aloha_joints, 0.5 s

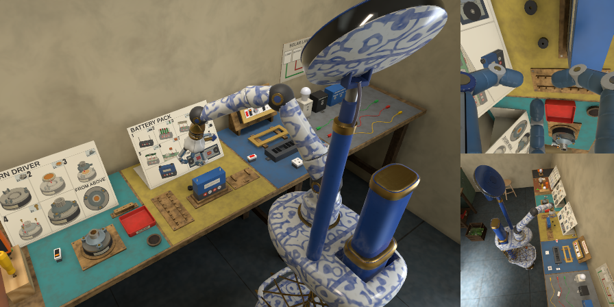R joints -5 38 34 86 -26 51 -99, 558 269 171, 17 11 -98, -81 58 -8, 37, tips 0 -26 133, 23 13 132, -23 13 132. Torso joints 531. Base. Camera -491 800 1138, 64 -45 -62, -57 -82 0
[-0.094, 0.663, 0.590, 1.507, -0.451, 0.895, -1.730, 0.26, 0.000, -0.026, 0.133, 0.023, 0.013, 0.132, -0.023, 0.013, 0.132, 0.531, 0.000, 0.000, 0.000]

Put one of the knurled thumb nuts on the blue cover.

[-0.125, 0.946, 0.648, 1.302, -0.597, 1.020, -2.254, 0.26, 0.000, -0.026, 0.133, 0.023, 0.014, 0.132, -0.023, 0.013, 0.132, 0.531, 0.000, 0.000, 0.000]
